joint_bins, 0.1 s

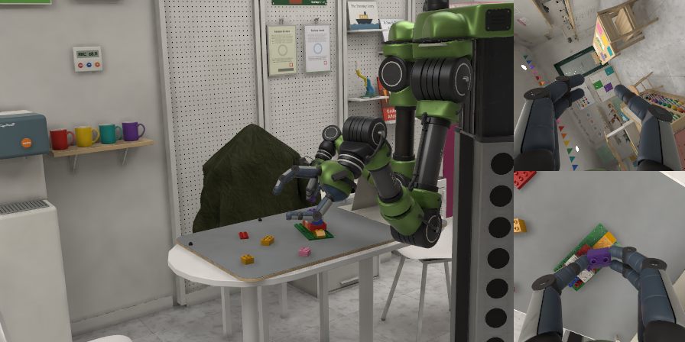R joints 49 -6 126 45 -113 80, 379 -431 876, 27 -18 -94, -42 -91 5, 26, tips 0 -21 144, 12 21 146, -12 22 146. L joints 46 12 135 0 -107 -45, 491 550 1113, 91 28 -29, -39 38 -84, 43, tips 0 30 145, 12 -29 146, -12 -29 146. Torso joints 589. Base. Camera 512 1730 1422, 3 -98 -20, -100 -2 -4

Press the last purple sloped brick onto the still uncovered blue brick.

120 129 127 123 130 155 23 128 128 128 128 128 128 128 128 128 128 128 128 128 128 128 87 128 128 128 128 128 128 128 128 128 128 128 128 128
